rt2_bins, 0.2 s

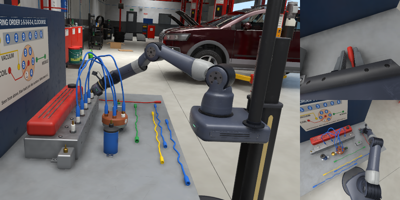R 753 -385 836, 81 2 -58, 3 -100 0, 23. Base. Camera 456 1227 1293, -6 -96 -27, -100 5 6

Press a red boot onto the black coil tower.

0 128 128 128 128 128 128 201 128 128 128
